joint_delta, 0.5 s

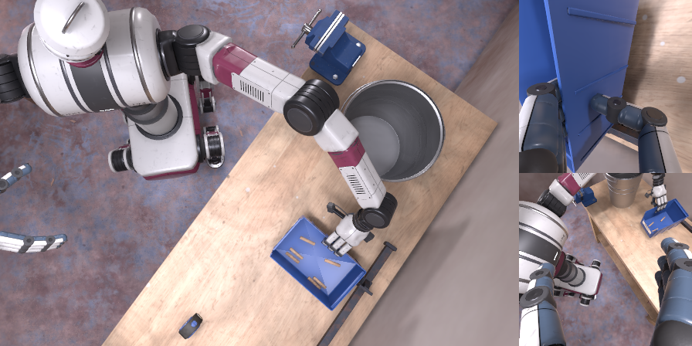R joints 145 33 74 73 -7 -90 36, 420 -65 1461, -23 73 -64, 95 30 -1, 126, tips 0 -75 145, 23 74 147, 0 74 147, -23 74 147. L joints 126 45 -2 57 9 -58 -96, 600 548 989, 31 -37 -88, -56 67 -48, 0, tips 0 -7 126, 23 -18 143, 0 -18 143, -23 -18 143. Torso joints 238. Camera 508 328 2251, -11 2 -99, 16 99 1

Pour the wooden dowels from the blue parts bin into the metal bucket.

R500501500501500500500500 L560496473515488483526500t500498500i500503499m500503499r500503499
